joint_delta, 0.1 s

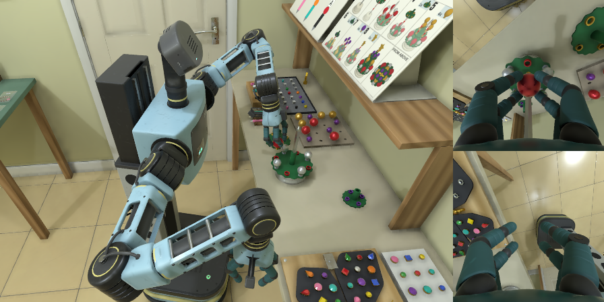R joints 135 96 -108 118 -81 116 24, 336 -422 939, 0 0 -100, -100 -1 0, 36, tips 19 -26 131, 19 26 131, -19 26 131, -19 -26 131. L joints 123 46 -101 132 -79 79 156, 375 98 918, 26 -8 -96, 31 95 0, 16, tips 19 16 130, 19 -16 130, -19 -16 130, -19 18 131. Torso joints 545. Base. Camera 340 -765 1601, -13 74 -65, 99 17 0

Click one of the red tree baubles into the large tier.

R500500500500500500500501t500500500i500500500m500500500r500500500 L495499495502492495503485t500490496i500517492m500517493r500482493 B500500500
